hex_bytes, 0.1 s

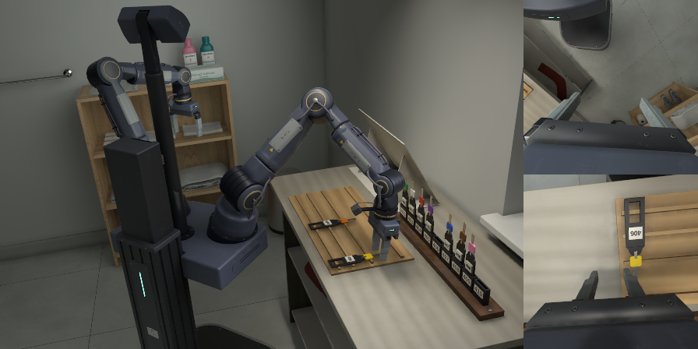R 281 882 1283, -10 99 -2, -20 0 98, 46. L -346 683 1899, 0 100 0, -84 0 54, 110. Base. Camera 955, -3 43 90, 100 8 0

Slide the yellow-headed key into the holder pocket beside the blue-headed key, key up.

88E8AE8527FA94A80194A800800800800800800000800800800
